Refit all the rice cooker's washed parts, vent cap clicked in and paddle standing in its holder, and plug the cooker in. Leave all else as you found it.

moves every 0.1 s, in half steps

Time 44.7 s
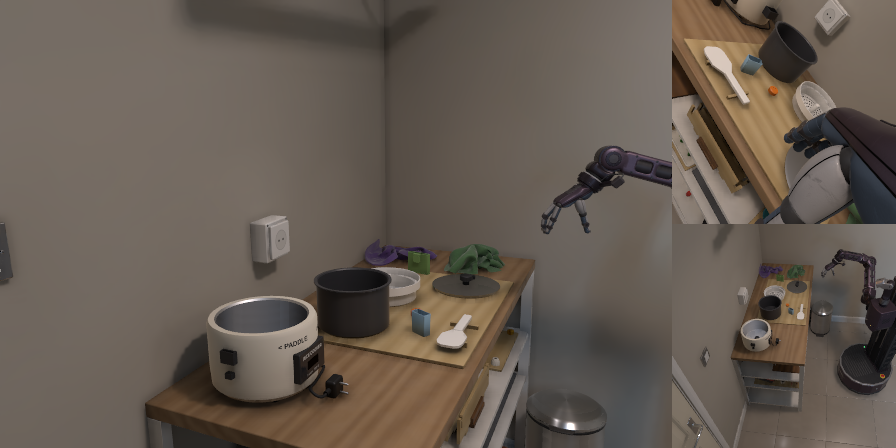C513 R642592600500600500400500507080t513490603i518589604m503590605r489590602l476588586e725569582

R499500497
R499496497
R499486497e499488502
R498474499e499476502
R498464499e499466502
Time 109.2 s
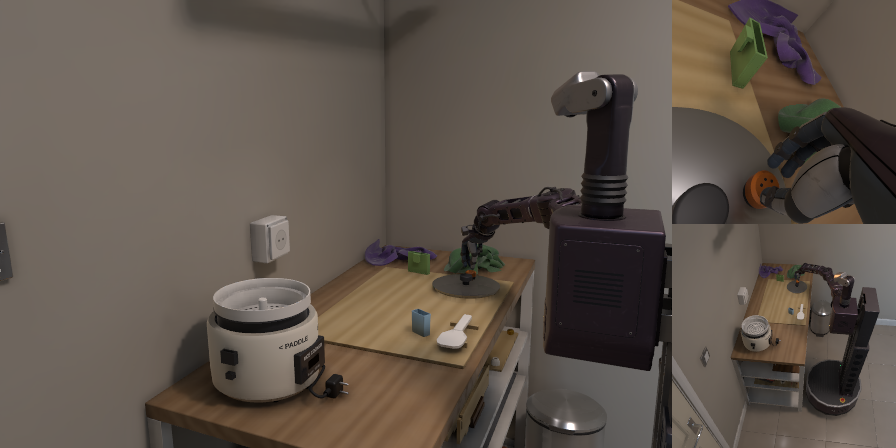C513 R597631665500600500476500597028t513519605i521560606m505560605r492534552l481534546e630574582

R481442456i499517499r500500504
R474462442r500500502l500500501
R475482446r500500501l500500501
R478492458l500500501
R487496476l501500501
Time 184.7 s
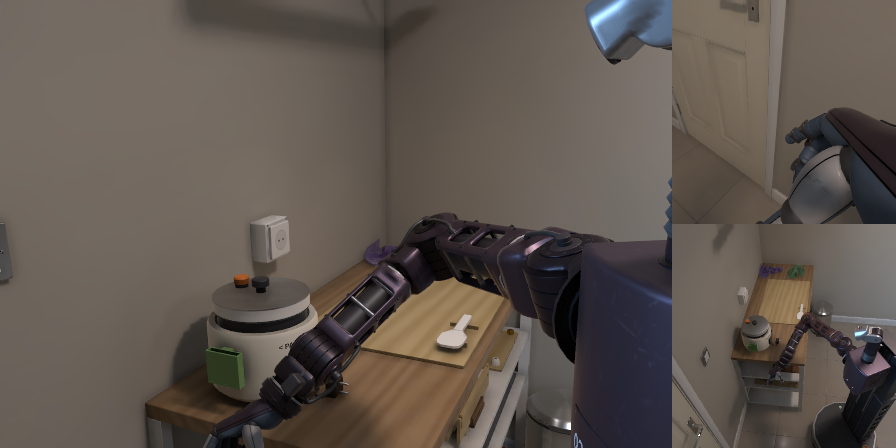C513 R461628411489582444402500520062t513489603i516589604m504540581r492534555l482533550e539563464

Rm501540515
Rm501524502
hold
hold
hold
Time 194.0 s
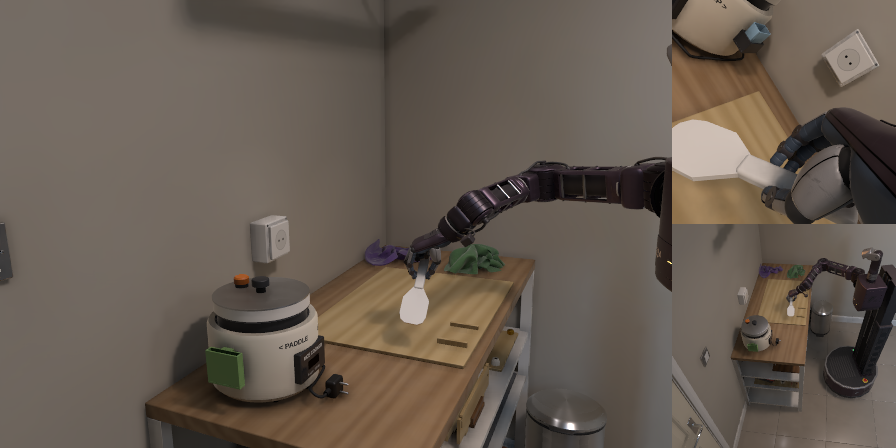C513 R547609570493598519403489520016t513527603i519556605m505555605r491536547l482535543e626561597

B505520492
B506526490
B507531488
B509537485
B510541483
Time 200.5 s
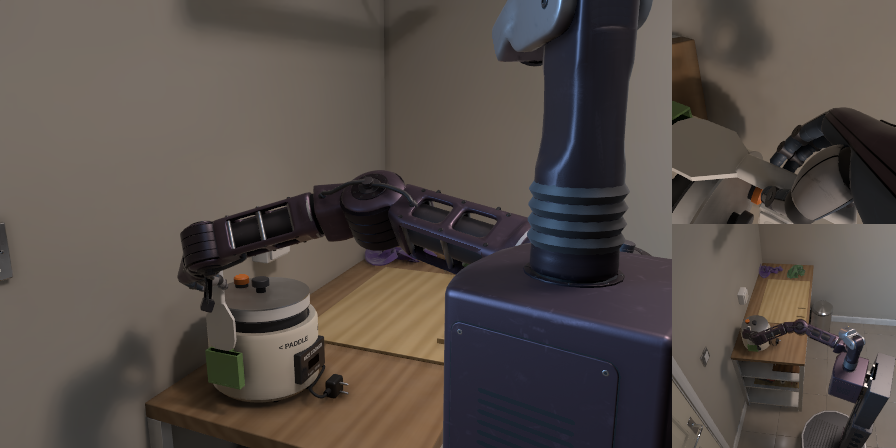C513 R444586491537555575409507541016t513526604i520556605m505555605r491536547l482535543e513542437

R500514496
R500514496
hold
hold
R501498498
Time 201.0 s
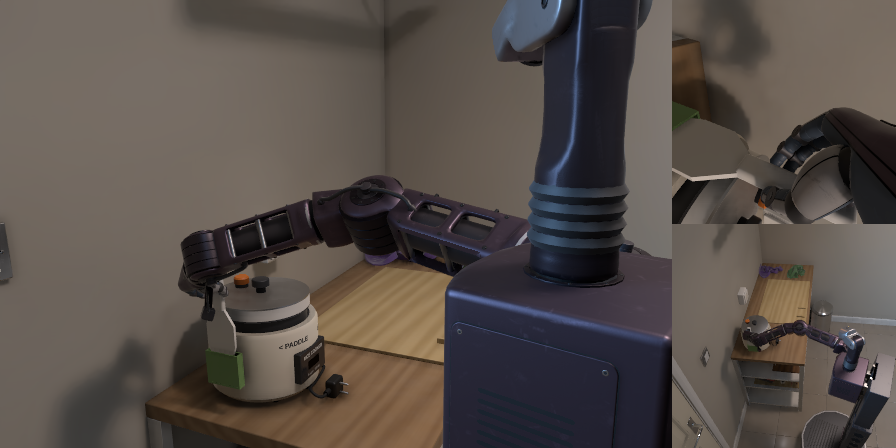C513 R444589491537555575409507540016t513526604i520556605m505555605r491536547l482535543e513544437

hold
R502502496
R502514496
R499530497t503525489
R499542497
R500546496
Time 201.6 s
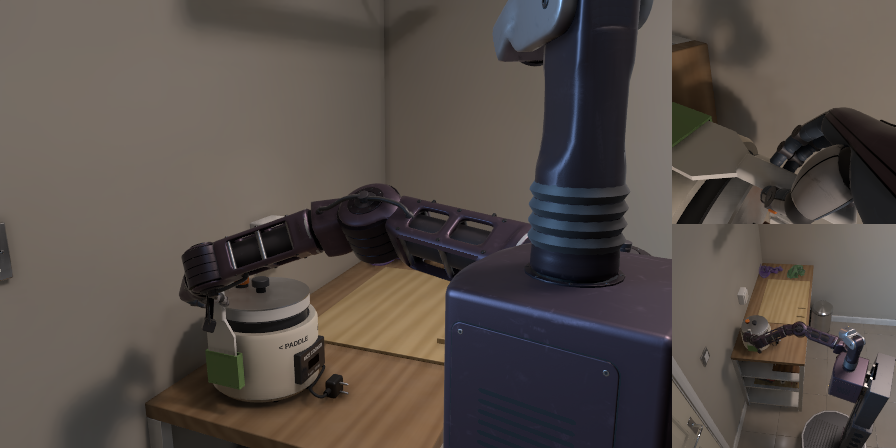C513 R444595491537555575409507540016t514526604i520556605m505555605r491536547l482535543e512547436

R502540496
R502532496
R499518497
R499506497
hold
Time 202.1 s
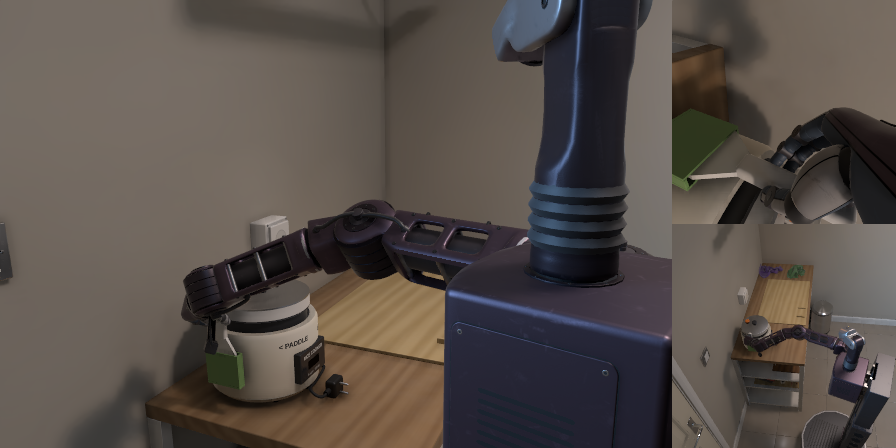C513 R444602491537555575409507541016t514526604i520556605m505554605r491536547l482535543e511552436

hold
hold
hold
Rt501513496i499494499m500492497
Rt501500500i500499500m500499500
Rt500498500i500502500m500502500
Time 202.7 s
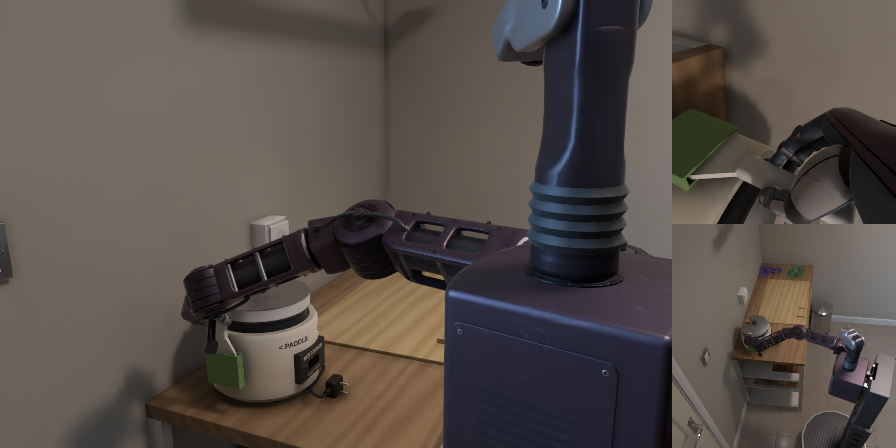C513 R444602491537555575409507540019t514524604i520557605m506555605r491536547l482535543e511552436

Rt500497500i500504500m500504500
Rt499489500i500511500m500511500r500500501l500500501
Rt499482500i500515500m500516500r501497503l500498504
Rt499486500i500510500m500512500r500498505l500499503
Rr500499503l501498504
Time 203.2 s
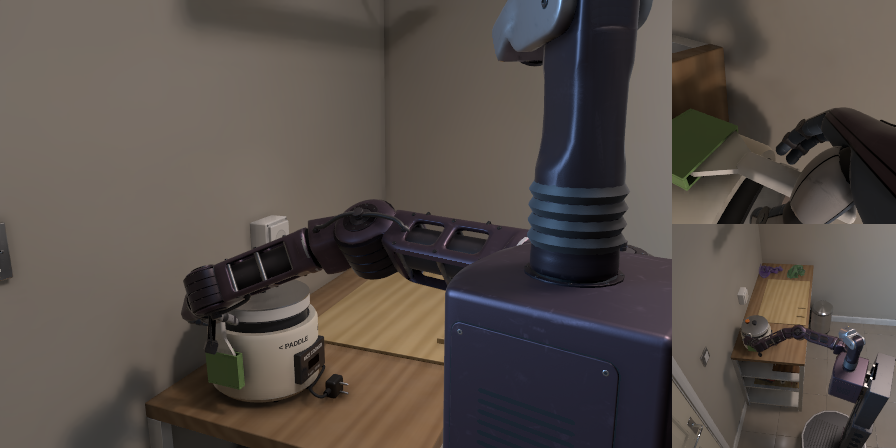C513 R444602491537555575409507540051t513508604i520571606m506571605r492534551l481534546e511552436

Rm500501500r500500502l500500502
Rr500500502
Rl500500501
Rr500500502
R497490488r500500502l501500501
R489478471l501500501
R481470460r500500501
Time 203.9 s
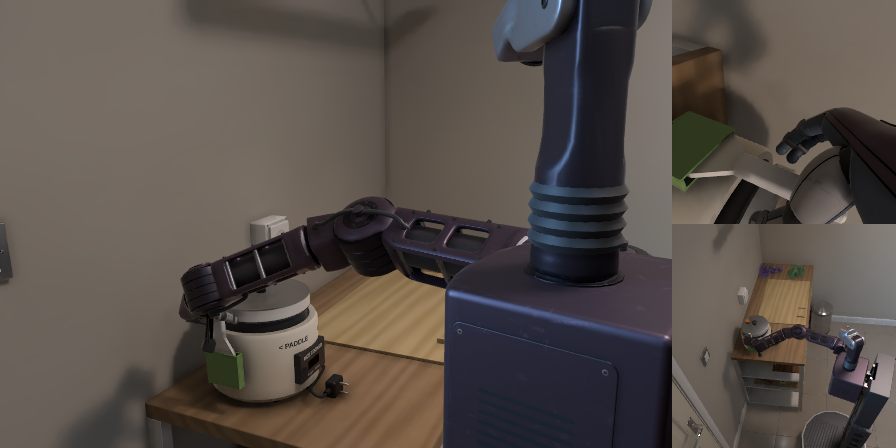C513 R443600489537555575409506540052t513507604i520571606m506572605r492534555l482533549e510550435

R480470458r500500501
R486476469l500499501
R494488484
R500496496
hold
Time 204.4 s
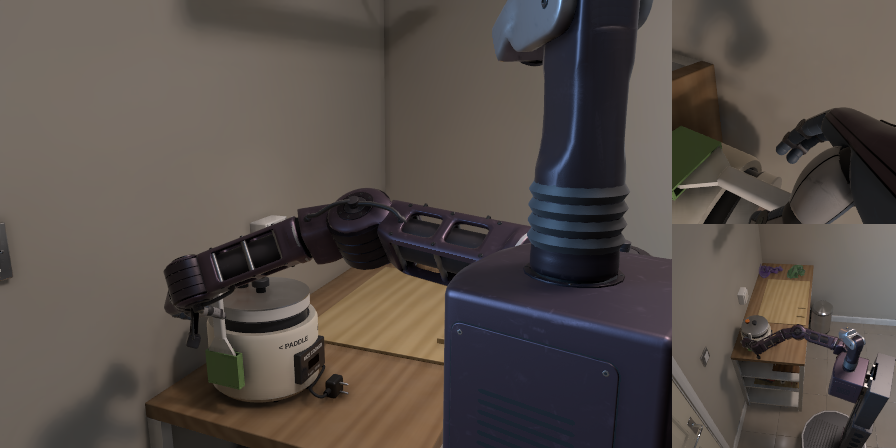C513 R440595483537555575409507540052t513507604i520571606m506572605r492533555l482532550e508547433

hold
B500499501
B499496504
B497490508
B496484512
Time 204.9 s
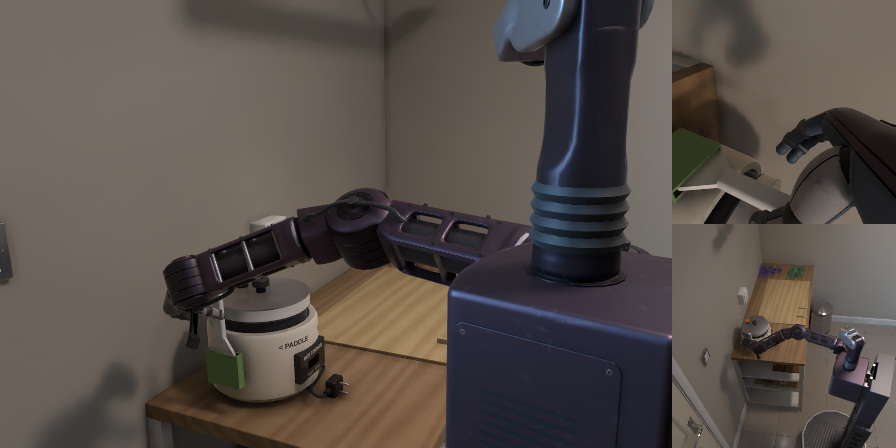C513 R439596482536555575408507539052t513507604i520571606m506572605r492533555l482532550e509547433

B495479516
B494474520
B492468525
B491463529
B490459532
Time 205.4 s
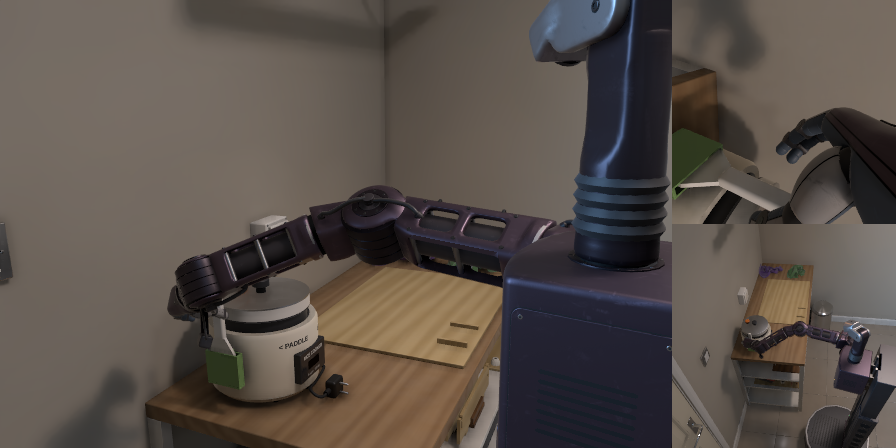C513 R441595482530555578405507532052t513507604i520571606m506572605r492533555l482532550e514547439

B490455535
B489451538
B488447541
B488443544
B487440547
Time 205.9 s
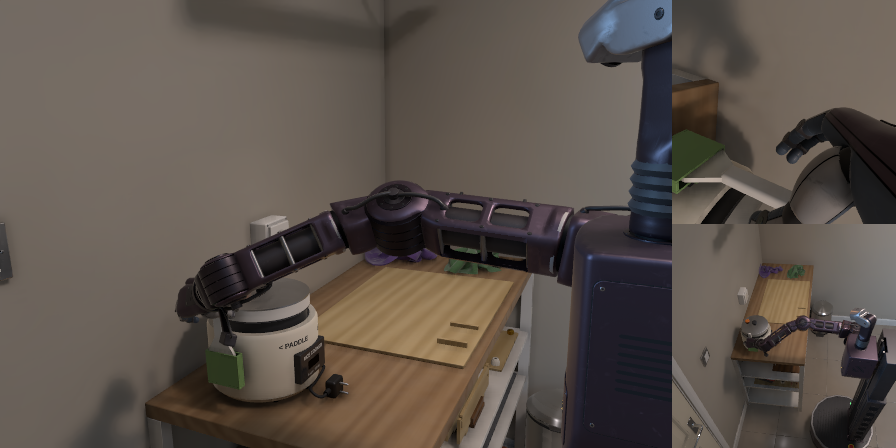C513 R443595481518555582402507517052t513507604i520571606m506572605r492533555l482532550e522547449

B487438548
B486436550
B486433552
B485432553
B485430554
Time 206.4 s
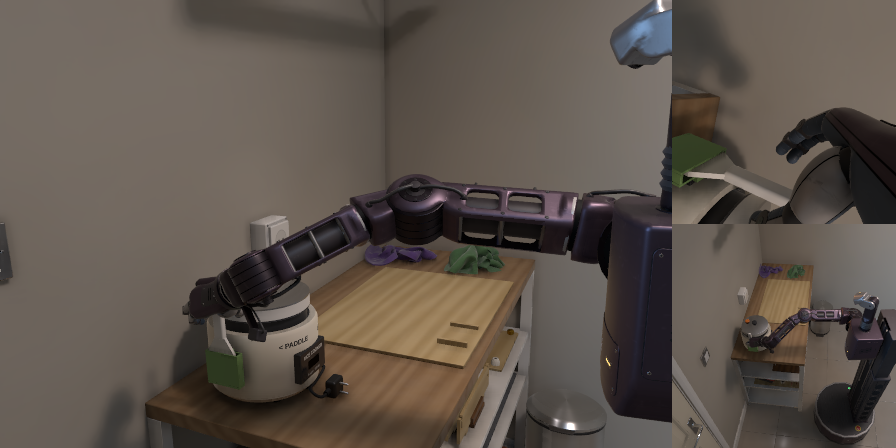C513 R447595480502555583400507498052t513507604i520571606m506572605r492533555l482532550e530548464

B485430555
B486430554
B486431553
B486432553
B486433553
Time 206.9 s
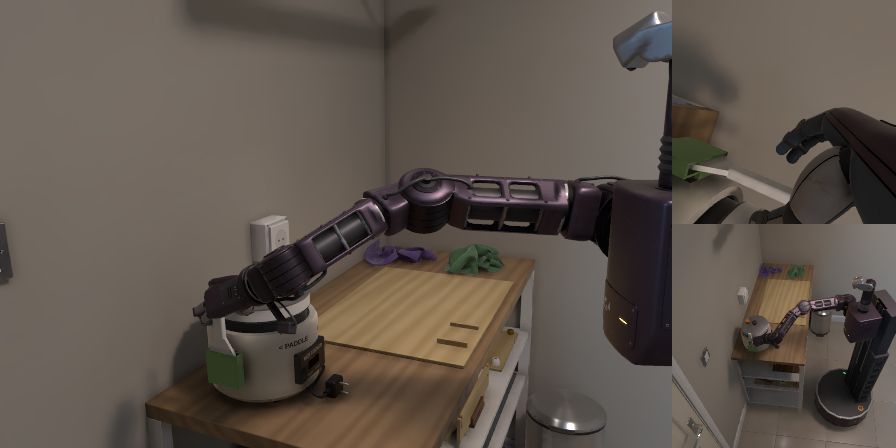C513 R450595481485555582403507478052t513507604i520571606m506572605r492533555l482532550e535548482

B486433552
B486436549
B486438548
B487441546
B488444544
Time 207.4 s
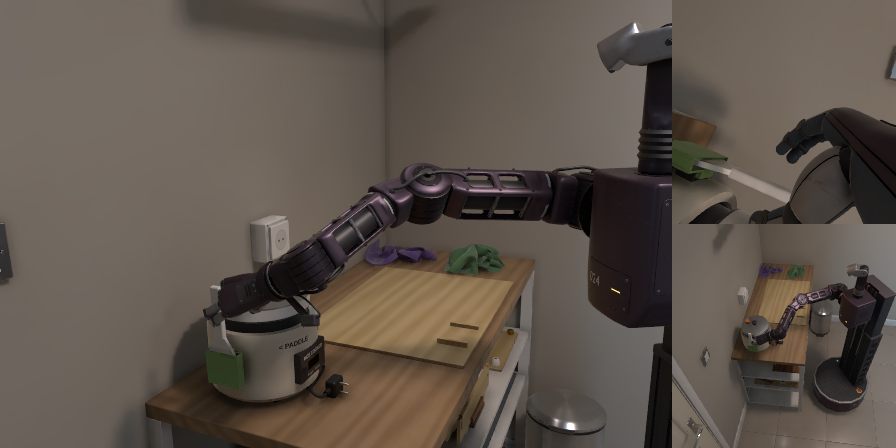C513 R453595481470555578409506460052t513507604i520571606m506572605r492533555l482532550e536548498

B488447541
B489450539
B490455535
B491460531
B491465528
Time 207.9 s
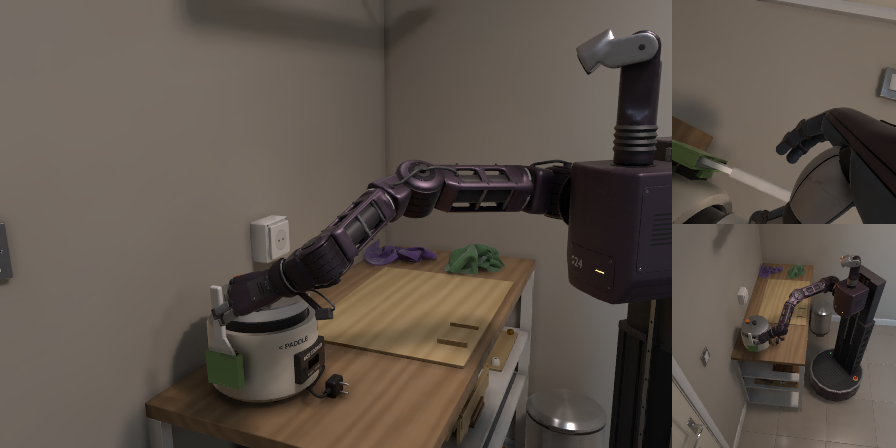C513 R455596482459555573415506447052t513507604i520571606m506572605r492533555l482532550e535548510

B492469524
B494474520
B495479516
B496485512
B498491508
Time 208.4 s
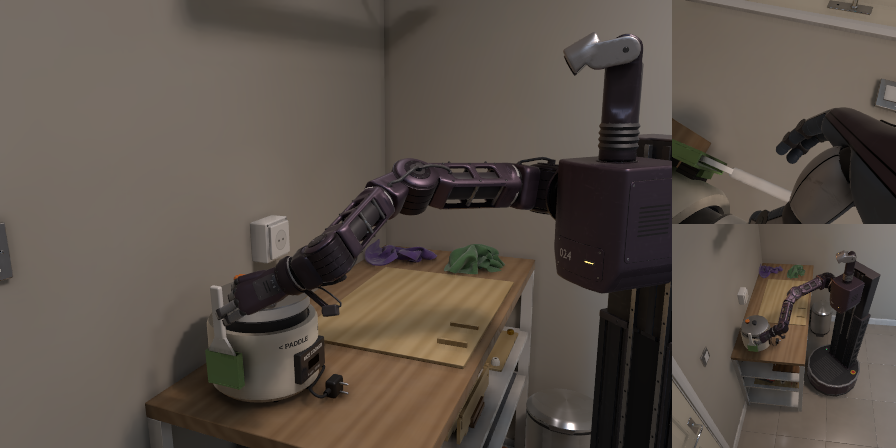C513 R456596483454555570419507441052t513507604i520571606m506572605r492533555l482532550e534548517

B499496504
hold
hold
hold
hold
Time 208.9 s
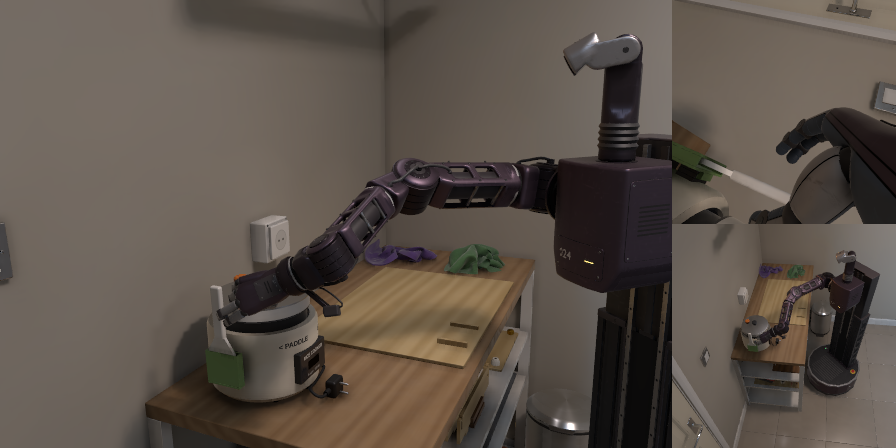C513 R457596482453555569420507441052t513507604i520571606m506572605r492533555l482532550e534547517

R519496511495496496500
R537492520489490490500
R552488531483486485500
R560488537481484480500
R562490538479482479500
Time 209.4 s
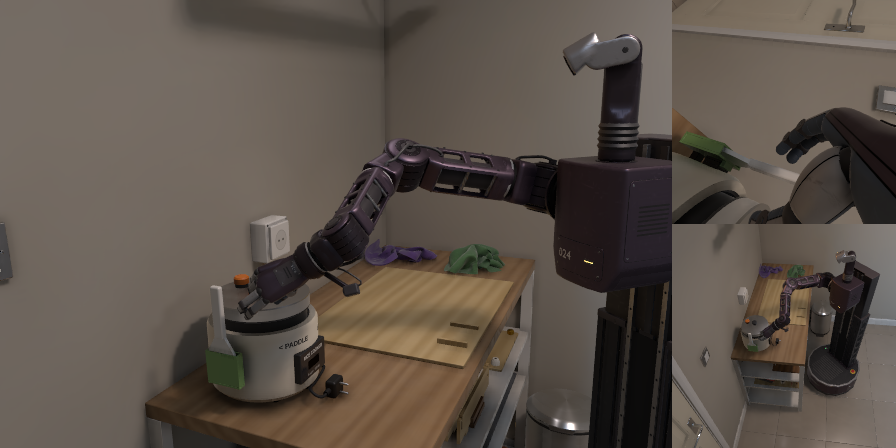C513 R466594488453567558426507433052t513507604i520571606m506572605r492533555l482532550e532538535

R562494538477482478500
R562504538478482476500
R561516535478482476500
R561532535478480476500
R560546537477480478500
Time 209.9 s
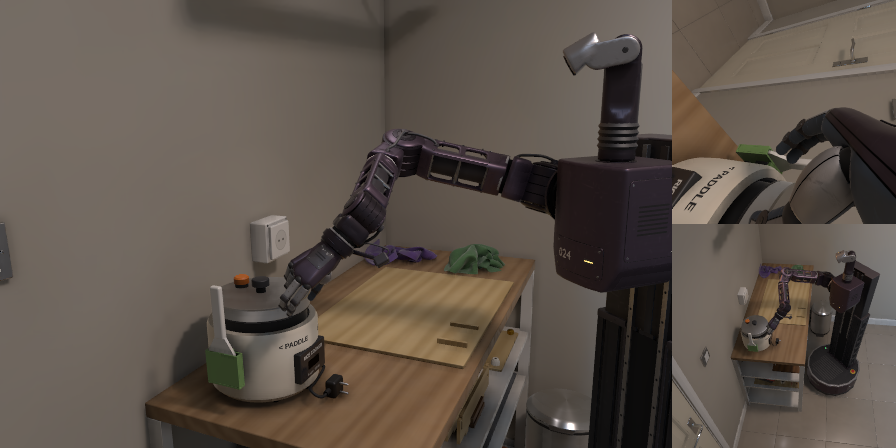C513 R482598498461585535441506419052t513507604i520571606m506572605r492533555l482532550e534537561

R556564535479484479500
R550580530483486481500
R542588524487488485500
R534584518489492490500
R526570515492494494500
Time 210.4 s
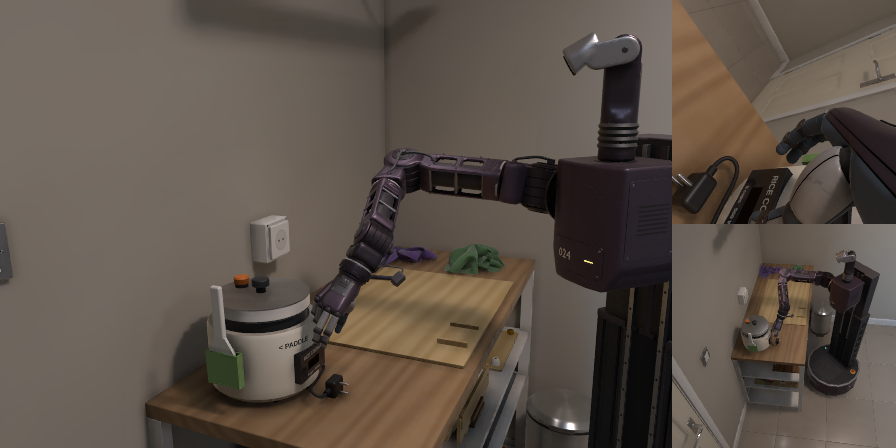C513 R494619505471594517452501412052t513507604i520571606m506572605r492533555l482532550e538549576

R518550509495496496500
R512526503497498496500
R504508500
hold
hold
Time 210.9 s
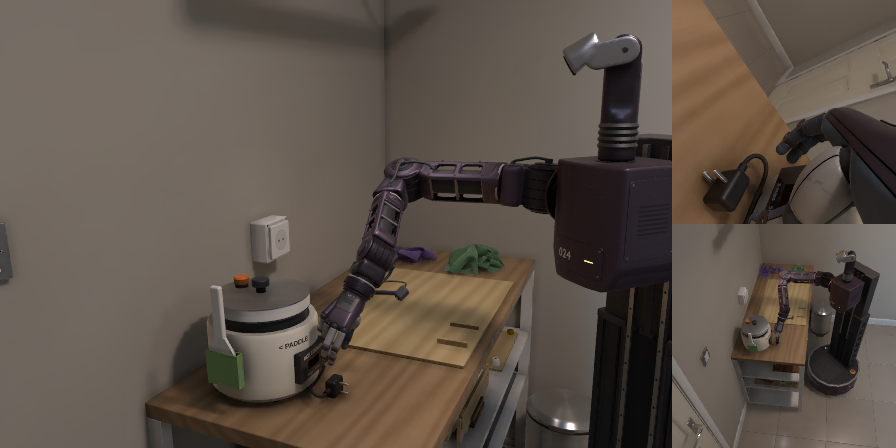C513 R496626507473595514454500411052t513507604i520571606m506572605r492533555l482532550e538554578

R499520502502496501500
R496540503502494501500
R496548503
R496544503500498500500
R496542503
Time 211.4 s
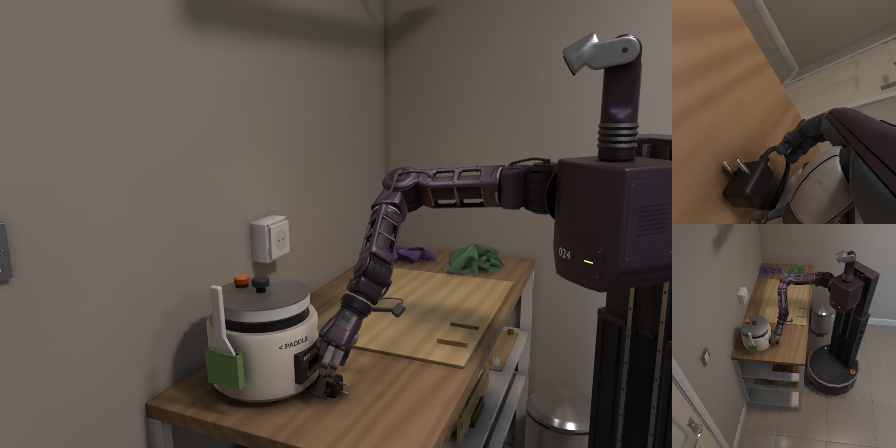C513 R495637508472595514456501410052t513507604i520571606m506572605r492533555l482532550e538559576

R496538503
R497524501
R501506498
hold
hold
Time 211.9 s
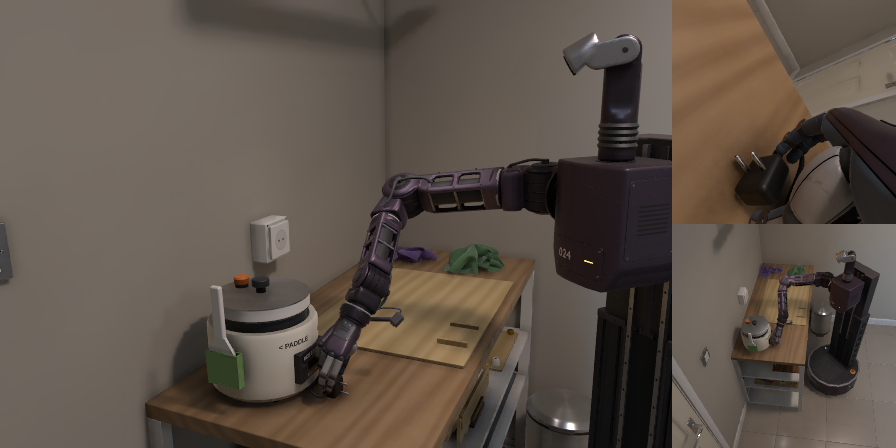C513 R494641508472595514456500410052t513507604i520572605m506572605r492533555l482532550e537563575

Rt500506500i500496499m500495500
Ri500496500
Rt500506500i500495500m500495500
Rt500505500i500495500m500495500
Ri500495500m500495500
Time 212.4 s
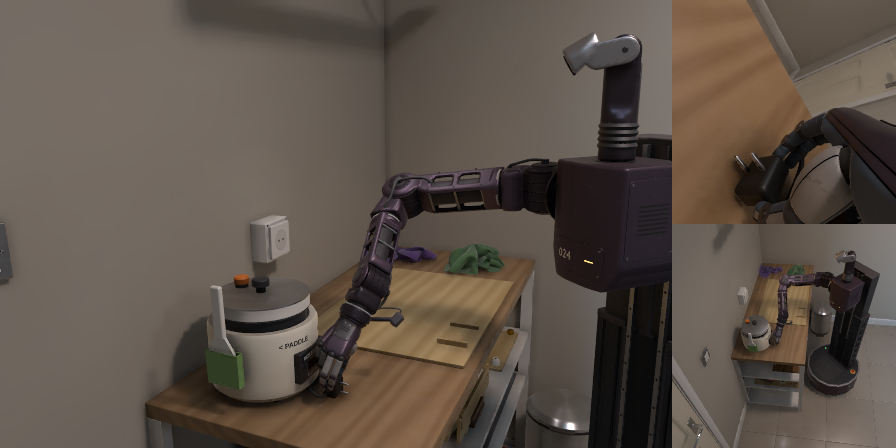C513 R494641508472595514456500410038t513514604i520565605m506565605r492533555l482532550e537563575

Rt500504500i500495500m500495500
Rt500501500i501500500m499500500
Rt500506500i500499500m500499500r500500499l500501499
R503500499t500510499i500497500m500497499r500500497l501500498
R509500500498508499500l501500498
R516500499497516496500t501509499i499494499m500494499r500500497l501500498
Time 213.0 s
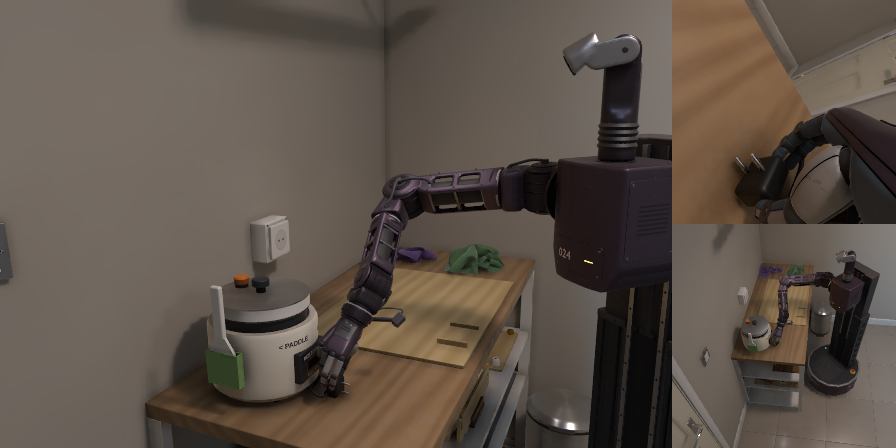C513 R495641508474595514453500412036t512515604i520564606m506564605r492533553l483533548e538563576

R523498498496524494500l501500498
R526498497493530492500r500500498l500500498
R525500499492532489500t501510498r500500498l500500498
R522500499488530488500
R518500500485530489500r500500498l500501498e506508507
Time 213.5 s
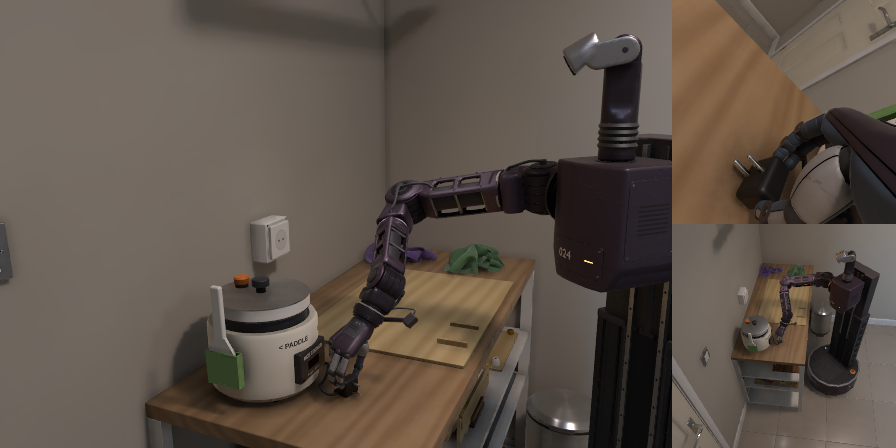C513 R501641508485598512433499426036t512515604i520563605m506563605r492533550l482533545e539567578

R517500501485530489500
R517500501486528487500
R518500500486528487500t502510499r500501499l500501499
R518500500484528488500
R516500499482526487500
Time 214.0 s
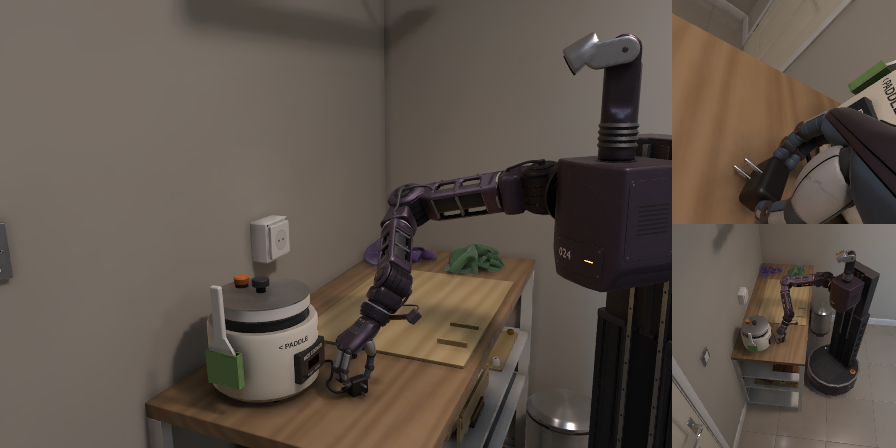C513 R506641508499600499414499449036t512515604i520563605m506563605r492534548l482535543e541570580

R514502498477520487500
R512502497473516487500t503510499r500501499
R515502496471514486500
R516502494471514486500
R515502492471512486500
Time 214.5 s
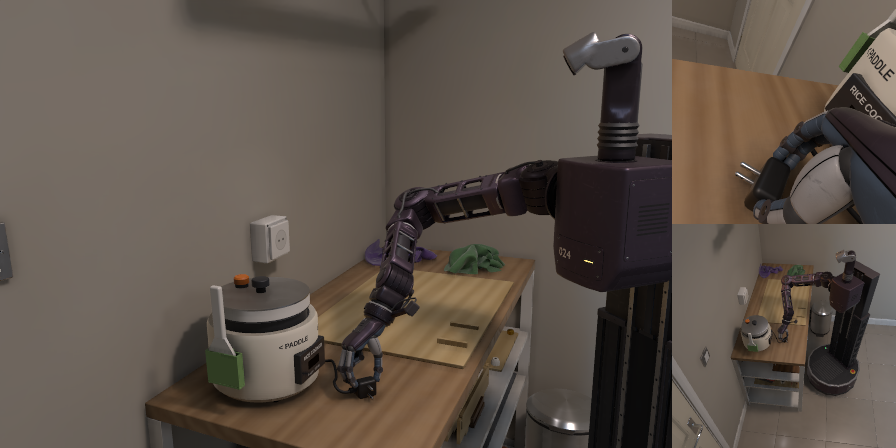C513 R510641506510596474407499463036t513515605i519563605m506563605r492535547l482535543e546573586

R513502491472510489500r499501500
R513502486476508491500
R513502486481506493500
R509502491
R505502494496500498500
